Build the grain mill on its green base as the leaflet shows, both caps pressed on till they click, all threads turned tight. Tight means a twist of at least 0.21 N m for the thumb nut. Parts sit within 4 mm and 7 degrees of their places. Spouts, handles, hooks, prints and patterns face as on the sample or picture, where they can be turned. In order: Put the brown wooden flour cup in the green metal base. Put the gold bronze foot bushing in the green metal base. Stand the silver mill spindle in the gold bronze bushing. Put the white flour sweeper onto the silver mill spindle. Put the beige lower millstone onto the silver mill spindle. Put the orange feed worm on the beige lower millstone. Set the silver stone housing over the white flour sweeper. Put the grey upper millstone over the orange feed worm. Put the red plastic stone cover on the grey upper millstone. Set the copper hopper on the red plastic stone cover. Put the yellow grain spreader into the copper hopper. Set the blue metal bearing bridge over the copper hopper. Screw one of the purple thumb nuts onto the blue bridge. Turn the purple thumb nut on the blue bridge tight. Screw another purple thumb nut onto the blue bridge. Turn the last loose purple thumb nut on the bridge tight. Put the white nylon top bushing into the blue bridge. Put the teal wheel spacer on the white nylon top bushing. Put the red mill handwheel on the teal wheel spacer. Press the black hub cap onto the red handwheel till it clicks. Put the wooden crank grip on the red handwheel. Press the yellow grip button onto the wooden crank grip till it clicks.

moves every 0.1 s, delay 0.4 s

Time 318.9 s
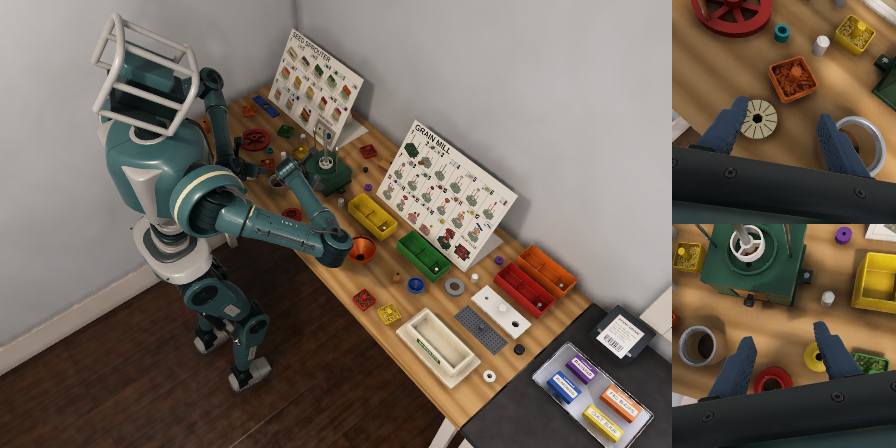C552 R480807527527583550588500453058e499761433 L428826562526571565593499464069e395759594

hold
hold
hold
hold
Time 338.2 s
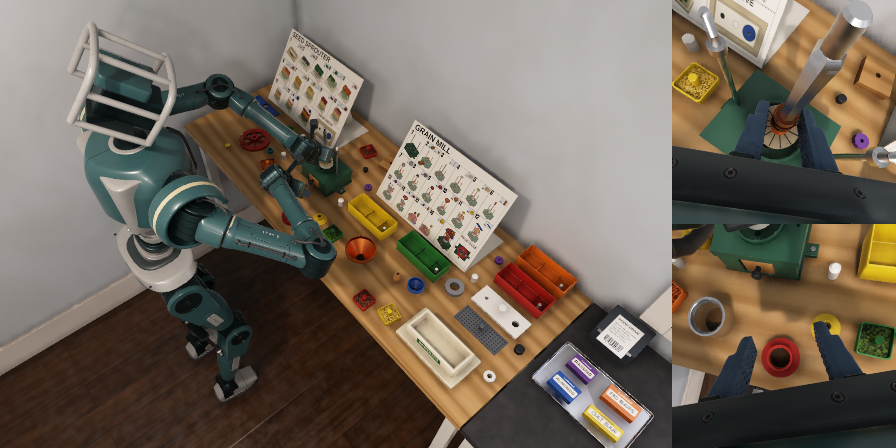C552 R472807520527583550588500453058e489761425 L493811566533571563589500454030e413741561

L495488491
L498496497
hold
hold
hold
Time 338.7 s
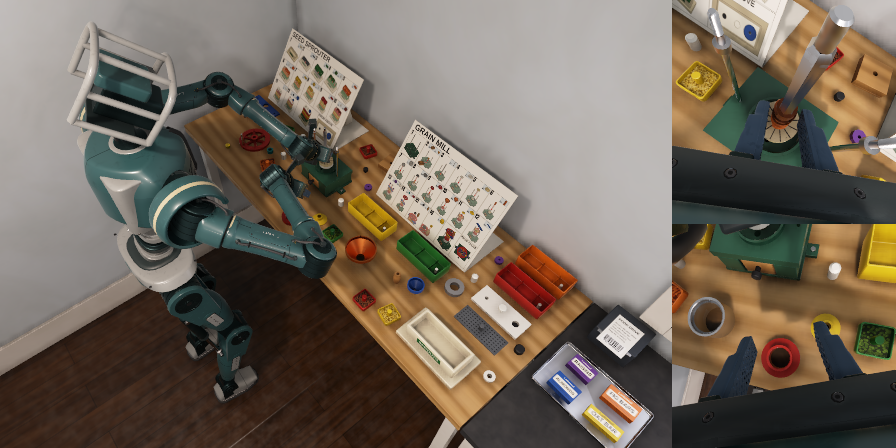C552 R472807520527583550588500453058e489761425 L492808564533571563589500454030e413739562

hold
hold
L501500499
hold
hold
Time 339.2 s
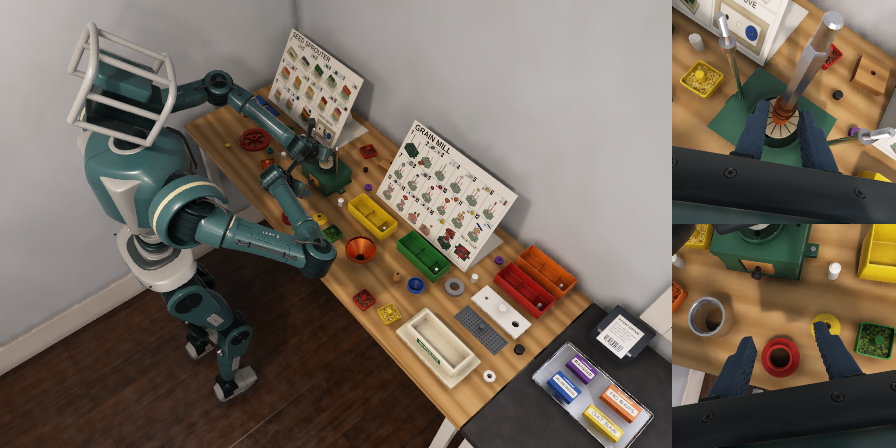C552 R472807520527583550588500453058e489761425 L491807563533571563589500454030e413739562

hold
R505497493
R512494485 L499499499
R522491474 L495493493
R529488467 L488489487500501500540
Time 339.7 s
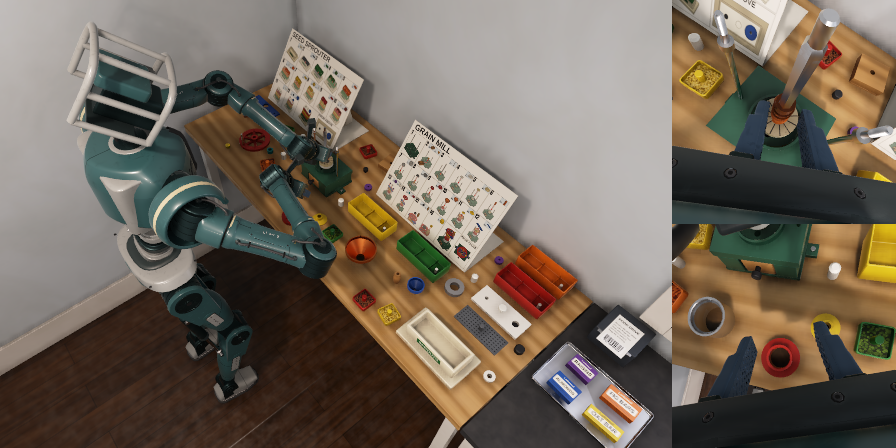C552 R472807520527583550588500453058e489761425 L492807562533571563589500454030e413739562

R537486466 L474495482500502500540
R543485470 L461507480500503500540
R545485476 L452518481500505500540
R544486482500501500500e492482478 L448523482500505501534
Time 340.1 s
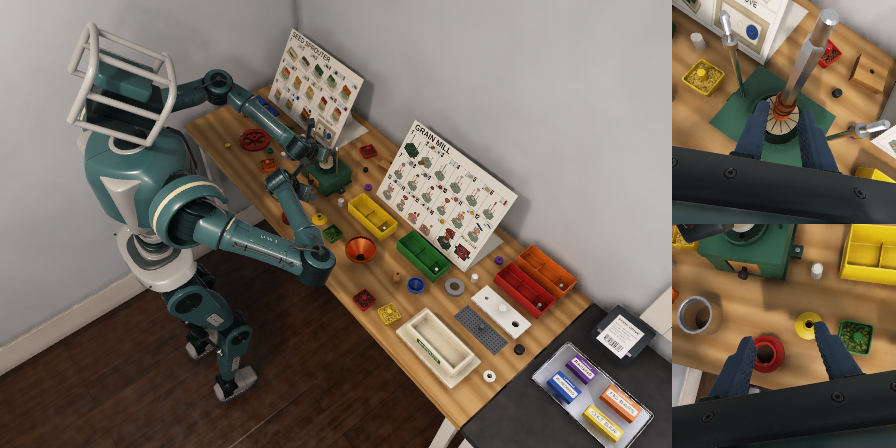C552 R478804513527583550588500453058e489758417 L490806561533571563589500454031e413738562

R534490487e495486487 L446525483499505501500
R523494491 L446526483499505501500
R511498495 L448526483500505500500e494512507
L453523484500504500500
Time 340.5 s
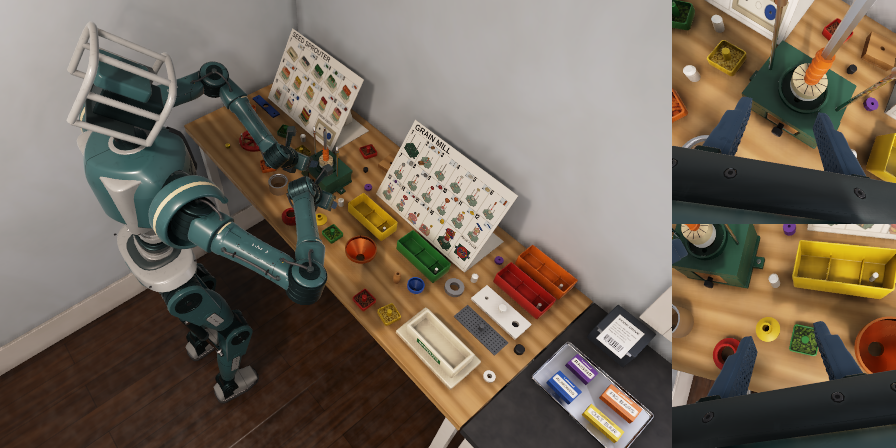C552 R496798501527583550588500453058e484749400 L474809553537570561586499449067e409736568

R500500500 L463517488500503501500
L475512492500502501500
L487506496
hold
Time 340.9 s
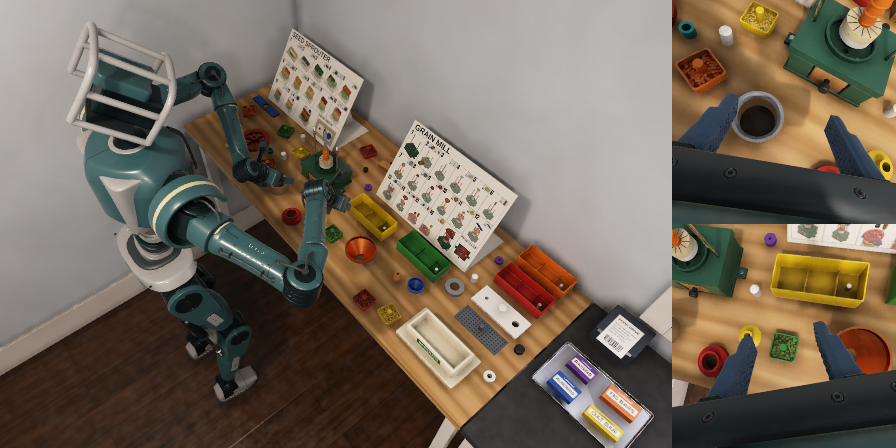C552 R504796498527582550588500452058e483745396 L452819546541571557582499442088e405740574

L500500500500500500500
hold
L501501501
L505507505
